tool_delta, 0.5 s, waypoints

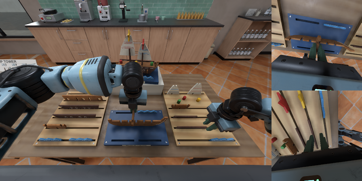R 357 456 186, -1 100 0, 0 0 -100, 20. L -11 400 244, 0 100 -1, 100 0 -7, 7. Base. Head 0 47. Camera 547, 0 73 68, 100 0 0

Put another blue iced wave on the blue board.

R593540528500500500500 L503514523500500493493 B500500500
